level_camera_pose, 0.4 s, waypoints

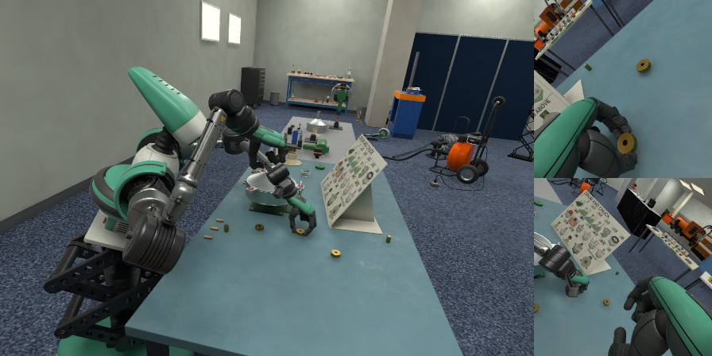R 28 283 784, 11 98 16, 90 -16 41, 15, tips 17 26 106, 17 68 107, 7 43 74, -10 40 66, -21 39 59. L 170 582 978, 0 100 0, -98 0 19, 25, tips 15 -25 125, 23 -66 125, 6 -65 125, -10 -40 66, -21 -39 59. Base. Camera 598, 3 37 93, 100 -8 0
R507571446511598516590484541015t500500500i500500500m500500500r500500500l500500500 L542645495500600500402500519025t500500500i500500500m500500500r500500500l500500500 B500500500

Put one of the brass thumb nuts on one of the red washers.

R507571446511598515590484541015 L542644494500600500402500519008t501487497i500507498m500503499r500500495l501499495
